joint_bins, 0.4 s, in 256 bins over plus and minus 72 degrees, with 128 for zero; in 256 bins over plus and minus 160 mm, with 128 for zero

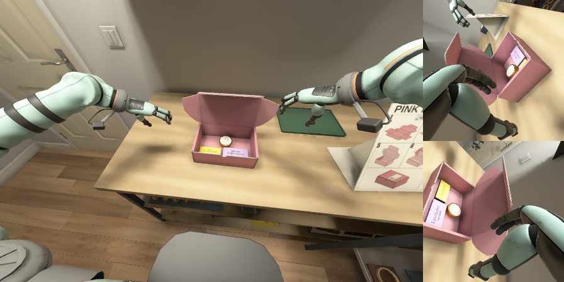R joints 72 83 -44 123 110 -66 18, 468 -189 241, 22 -2 -97, 53 84 10, 62, tips 13 2 105, 18 77 106, 3 77 105. L joints 46 81 -31 111 132 -61 -39, 478 238 168, 29 -15 -95, -13 97 -19, 61, tips 12 -3 104, 18 -76 105, 3 -76 105. Torso joints 241. Base. Head 6 44. Camera 140 9 511, 62 8 -78, 11 -99 -1

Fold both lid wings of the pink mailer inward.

115 120 140 107 155 131 59 198 128 128 128 128 128 128 128 128 128 141 112 129 107 145 102 105 195 128 128 128 128 128 128 128 128 128 128 128 128 128 128 128
